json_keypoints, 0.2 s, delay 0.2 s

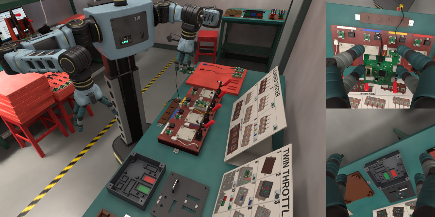R 418 -360 257, 0 0 -100, 0 100 0, 112, tips 19 -66 131, 19 66 131, -19 66 131, -19 -66 131. L 406 78 296, -11 -9 -99, -50 86 -2, 47, tips 19 32 131, 19 -31 131, -19 -33 131, -19 33 131. Base. Camera 981 -472 707, -62 46 -64, 62 78 -5
{"right": {"points": [417.9, -359.8, 377.4, 417.6, -425.7, 257.4, 417.7, -294.0, 257.4], "thumb": [18.6, -65.8, 131.2], "index": [18.6, 65.7, 131.2], "middle": [-18.6, 65.7, 131.2], "ring": [-18.6, -65.7, 131.2]}, "left": {"points": [418.8, 88.8, 414.8, 389.1, 106.7, 295.2, 422.7, 49.2, 296.8], "thumb": [18.6, 31.5, 131.0], "index": [18.6, -31.3, 130.7], "middle": [-18.6, -32.5, 131.3], "ring": [-18.6, 32.8, 131.3]}, "base": [0.0, 0.0, 0.000]}

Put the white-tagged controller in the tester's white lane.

{"right": {"points": [417.8, -360.5, 377.4, 417.7, -426.2, 257.3, 417.7, -294.5, 257.5]}, "left": {"points": [434.7, -23.3, 406.2, 392.7, -12.1, 289.4, 426.6, -70.0, 291.0], "thumb": [18.6, 31.1, 131.1], "index": [18.6, -31.6, 130.8], "middle": [-18.6, -21.5, 129.3], "ring": [-18.6, 21.8, 129.3]}}
